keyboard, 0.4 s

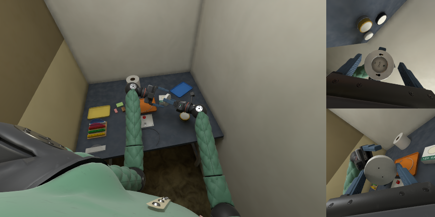R 30 660 619, -85 8 52, 43 66 61, 77. L 7 662 633, 94 34 -5, 30 -74 60, 96. Camera 870, 0 77 64, 100 0 0

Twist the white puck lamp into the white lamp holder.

R> d26 f7 s28 i2 e3 x14 L> d23 f14 w8 i2 e3 j8
